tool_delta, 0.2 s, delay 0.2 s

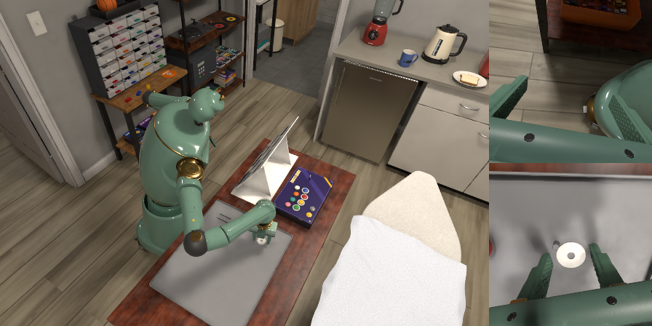R 108 1194 724, 0 100 0, 96 0 -26, 50. L -193 1372 1478, 51 77 -39, -61 0 -80, 110. Base. Camera 1930, 2 71 71, 100 -3 0

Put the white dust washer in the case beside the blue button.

R500500501500500500476 L500500500 B500500500
